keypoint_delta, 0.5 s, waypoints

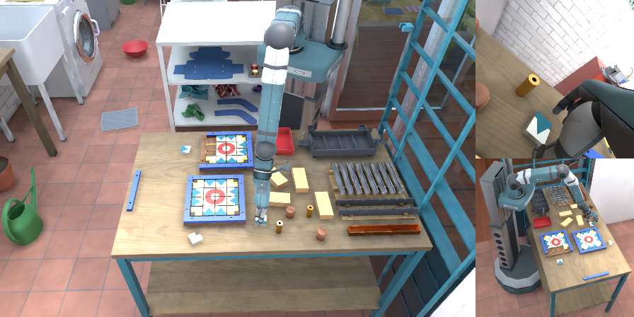R 80 1024 774, -6 100 1, -14 0 -99, 38, tips 15 10 125, 15 83 125, 6 44 74. Base. Camera 1067, 0 70 72, 100 0 0

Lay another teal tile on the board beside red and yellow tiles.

R505505495496500494499499503t500504500i500495500m500500500 B500500500
